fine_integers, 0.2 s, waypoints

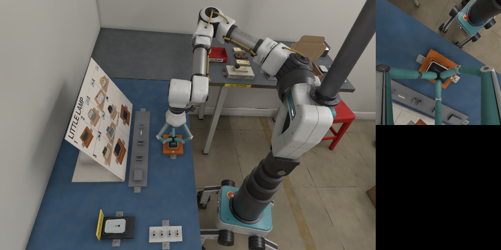R 457 -15 23, 0 0 -100, -24 97 0, 10, tips 0 -11 166, 10 6 167, -11 6 167. Base. Camera 393 627 864, 1 -67 -74, -98 -15 12
45686,-1499,2281,-3747,31150,24,1004,0,-1051,16616,972,570,16713,-1078,631,16710,0,0,0

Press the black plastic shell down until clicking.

45616,-1542,148,-3906,31127,-29,0,0,-522,16721,481,294,16761,-563,347,16771,-3,47,1
